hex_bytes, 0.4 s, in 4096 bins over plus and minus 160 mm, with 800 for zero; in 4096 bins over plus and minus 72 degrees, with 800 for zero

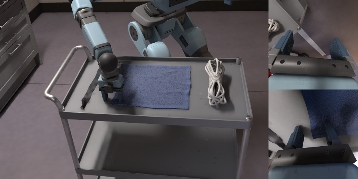R -153 815 1070, 0 100 0, 98 0 -19, 56. L 424 566 1430, 0 100 0, 82 0 58, 94. Camera 1680, -5 59 81, 100 8 0

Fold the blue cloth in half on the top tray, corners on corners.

8038037F28027F87FED45800800800800800800000
